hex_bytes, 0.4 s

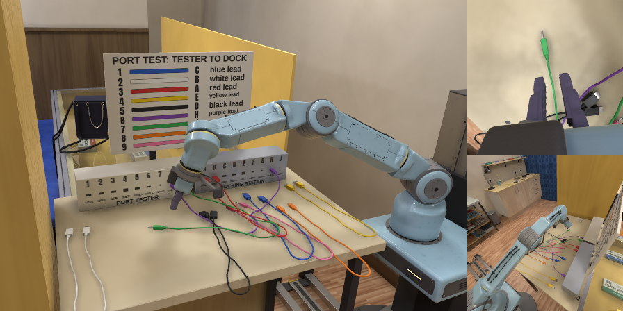R -130 520 929, -36 93 0, -3 -1 100, 18. Base. Camera 599, 2 38 93, 100 -5 0

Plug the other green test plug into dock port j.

79C7E4A8C814AED7F3CE5800800800
